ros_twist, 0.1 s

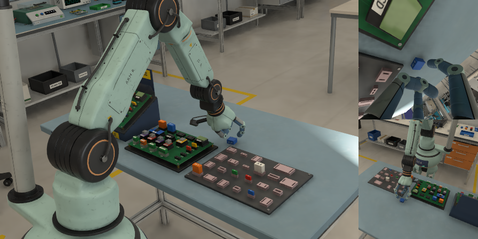R 581 76 25, 49 7 -87, 86 14 50, 43, tips 0 28 102, 26 15 146, -27 15 147. Base. Camera -464 -789 740, 62 66 -43, 69 -71 -9

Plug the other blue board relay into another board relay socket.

twist: {linear: {x: -0.003, y: 0.000, z: -0.032}, angular: {x: 0.00, y: 0.00, z: 0.00}}
gripper: {position: 0.043}
thumb: {thumb_x: 0.000, thumb_y: 0.000, thumb_z: 0.000}
index: {index_x: 0.000, index_y: 0.000, index_z: 0.000}
middle: {middle_x: 0.000, middle_y: 0.000, middle_z: 0.000}
cmd_vel: {linear: {x: 0.000, y: 0.000}, angular: {z: 0.00}}
